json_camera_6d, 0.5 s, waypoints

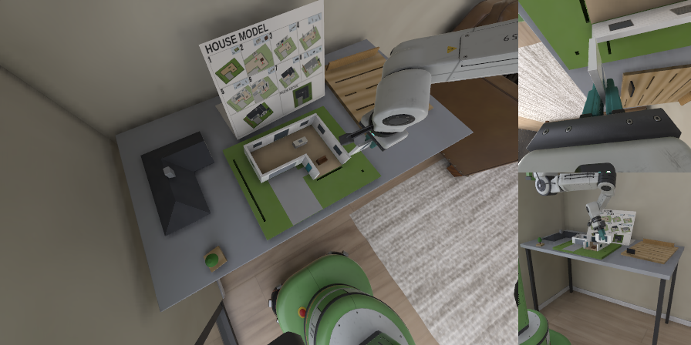R 337 -94 511, 39 14 91, -45 -83 32, 11. Base. Head -29 69. Camera 1347, 0 -36 -93
{"arm": {"position": [0.337, -0.094, 0.511], "rotation": [-0.805, 0.534, 0.258, -0.449, -0.833, 0.322], "gripper": 0.011}, "base": [0.000, 0.000, 0.000], "head": [-0.498, 1.199]}

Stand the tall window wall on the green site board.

{"arm": {"position": [0.253, -0.028, 0.508], "rotation": [-0.800, 0.545, 0.250, -0.460, -0.826, 0.326], "gripper": 0.000}, "base": [0.000, 0.000, 0.000], "head": [-0.499, 1.197]}
